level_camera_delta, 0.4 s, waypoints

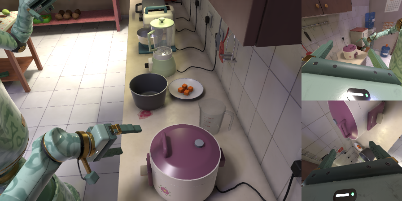R -96 522 448, 71 50 50, -57 82 -1, 103. L -348 257 830, 67 7 -74, -71 35 -61, 110. Camera 1498, -3 64 77, 100 5 0

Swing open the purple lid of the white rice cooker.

R525540519490515500474 L501500500
